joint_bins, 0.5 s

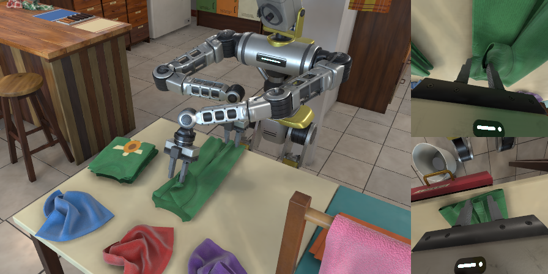R joints 73 28 -96 130 -111 89 -78, 264 -61 864, 0 0 -100, -1 100 0, 35. L joints 82 -15 -99 45 -111 69 -113, 562 -110 874, 38 1 -93, -1 100 0, 35. Torso joints 413. Base. Camera 1278 468 1659, -70 -45 -56, -55 84 1

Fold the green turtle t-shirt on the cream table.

131 134 131 133 132 129 126 103 130 122 130 122 130 130 126 103 128 128 128 128
